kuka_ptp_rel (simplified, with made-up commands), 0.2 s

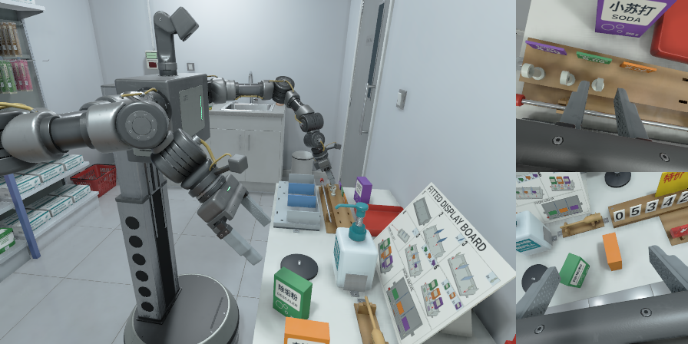R joints 65 97 -57 122 -56 -12 -67, 473 -550 291, 70 0 -72, 0 -100 0, 110. L joints 94 26 -124 83 -45 -17 -31, 680 254 78, 47 2 -88, 4 -100 0, 32. Torso joints 789. Base. Camera 544 -998 607, -15 91 -38, 99 17 1

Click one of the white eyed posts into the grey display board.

R: PTP_REL {A1 -0.02, A2 0.08, A3 -0.06, A4 -0.01, A5 0.13, A6 0.05, A7 -0.06}
L: PTP_REL {A1 -0.49, A2 -0.41, A3 -0.01, A4 -1.34, A5 0.18, A6 0.51, A7 -0.25}
